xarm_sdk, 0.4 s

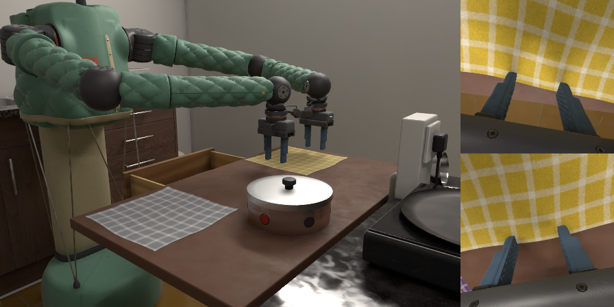R 859 169 812, 0 0 -100, 100 -6 0, 50. L 873 394 810, 0 0 -100, -100 6 0, 50. Base. Camera 1535 -809 1146, -64 72 -26, 75 66 -2
right.set_servo_cartesian([859.2, 168.7, 811.7, 179.9, 0.1, 86.8])
right.set_gripper_position(384)
left.set_servo_cartesian([873.0, 393.7, 810.2, 179.7, 0.2, -93.5])
left.set_gripper_position(388)
base.move(0.0, 0.0, 0.0)

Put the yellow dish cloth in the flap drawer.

right.set_servo_cartesian([857.6, 165.8, 803.0, 179.9, 0.1, 86.8])
left.set_servo_cartesian([871.7, 395.0, 802.4, 179.7, 0.0, -93.3])
base.move(-0.2, 0.0, 0.0)
